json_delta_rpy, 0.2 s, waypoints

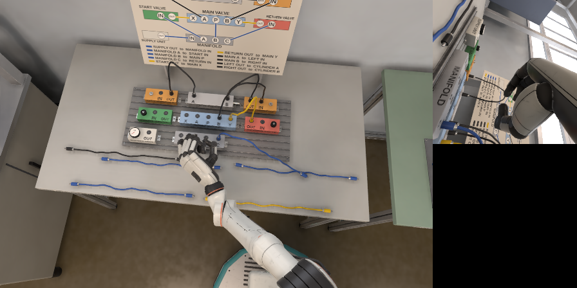R 626 404 164, 98 -9 -17, 14 95 27, 7, tips 24 46 154, 25 88 157, 9 61 105, -14 57 94, -30 55 84. Base. Camera 236 308 1230, 32 3 -95, 10 -100 0

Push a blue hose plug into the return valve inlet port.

{"arm": {"position": {"x": -3.8, "y": -0.4, "z": 13.7}, "rotation": {"roll": 1.4, "pitch": 0.6, "yaw": 10.0}, "thumb": {"thumb_x": 0.1, "thumb_y": 0.0, "thumb_z": 0.0}, "index": {"index_x": 0.0, "index_y": -0.5, "index_z": -0.2}, "middle": {"middle_x": -0.1, "middle_y": 0.3, "middle_z": 0.4}, "ring": {"ring_x": -0.1, "ring_y": 0.0, "ring_z": 0.2}, "little": {"little_x": 0.3, "little_y": 0.0, "little_z": -0.4}}}
